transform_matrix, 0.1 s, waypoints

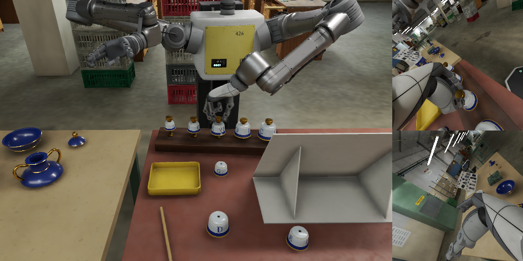R 504 -448 1226, 100 -3 -6, -4 -98 -18, 104, tips 9 -10 133, 26 112 135, 7 113 135, -11 44 71. L 482 -109 982, 0 0 -100, 31 95 0, 17, tips 16 -33 134, 26 -66 135, 7 -66 135, -11 -47 60. Base. Camera 1397 -291 1505, -84 9 -53, 11 99 -1
right matrix: 0.053 -0.038 0.998 0.504 -0.183 -0.983 -0.028 -0.448 0.982 -0.181 -0.059 1.226; gripper: 0.104; thumb: 0.009 -0.010 0.133; index: 0.026 0.112 0.135; middle: 0.007 0.113 0.135; ring: -0.011 0.044 0.071
left matrix: -0.950 0.311 -0.004 0.482 0.311 0.950 -0.003 -0.109 0.003 -0.004 -1.000 0.982; gripper: 0.017; thumb: 0.016 -0.033 0.134; index: 0.026 -0.066 0.135; middle: 0.007 -0.066 0.135; ring: -0.011 -0.047 0.060
base: 0.000 0.000 0.000

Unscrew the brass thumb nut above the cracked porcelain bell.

right matrix: 0.052 -0.038 0.998 0.503 -0.182 -0.983 -0.028 -0.449 0.982 -0.180 -0.058 1.226; index: 0.025 0.112 0.135; ring: -0.011 0.044 0.072
left matrix: -0.940 0.342 -0.006 0.481 0.342 0.940 -0.001 -0.109 0.005 -0.003 -1.000 0.982; gripper: 0.019; thumb: 0.016 -0.032 0.134; index: 0.026 -0.067 0.135; middle: 0.007 -0.067 0.135
